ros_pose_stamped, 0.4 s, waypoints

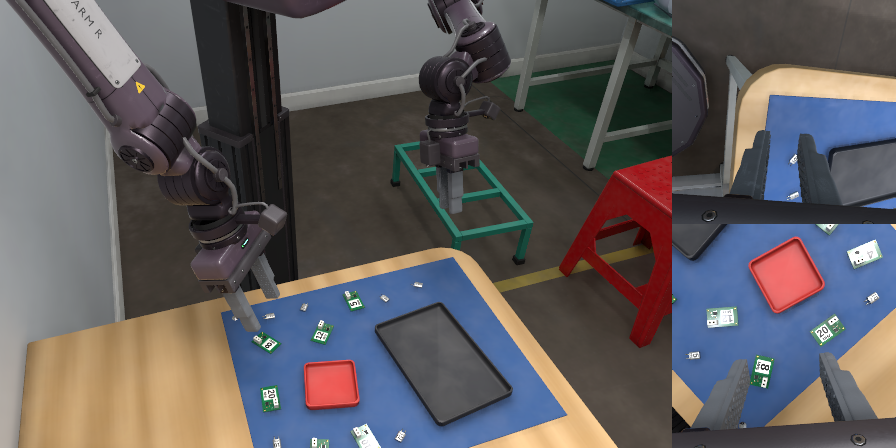R 256 -396 123, 32 7 -94, 26 -97 1, 54. L 366 -25 110, 26 -20 -95, 79 -53 33, 21. Base. Camera 649 -796 715, -43 64 -63, 83 56 0
right_pose: {position: {x: 0.2565, y: -0.3962, z: 0.1225}, orientation: {x: -0.977, y: -0.128, z: -0.168, w: 0.015}}
right_gripper: {position: 0.0538}
left_pose: {position: {x: 0.3660, y: -0.0255, z: 0.1098}, orientation: {x: 0.871, y: 0.463, z: 0.070, w: 0.150}}
left_gripper: {position: 0.0210}
base: {forward: 0.0000, left: 0.0000, turn_left: 0.000}

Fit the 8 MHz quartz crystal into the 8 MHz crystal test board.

right_pose: {position: {x: 0.2437, y: -0.3828, z: 0.0925}, orientation: {x: -0.924, y: -0.366, z: -0.108, w: -0.023}}
left_pose: {position: {x: 0.3682, y: -0.0720, z: 0.0819}, orientation: {x: 0.937, y: 0.333, z: 0.081, w: 0.068}}
base: {forward: 0.0003, left: 0.0000, turn_left: 0.000}
